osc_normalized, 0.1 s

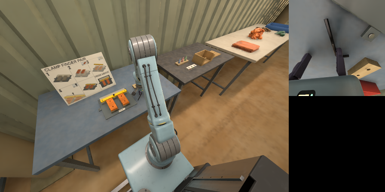R 498 -141 13, -1 0 -100, 79 62 0, 72. Base. Camera 5 142 636, 55 -36 -76, -55 -84 0

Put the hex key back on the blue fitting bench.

[0.006, 0.005, 0.069, 0.000, 0.000, 0.000, -0.99, 0.000, 0.000, 0.000]
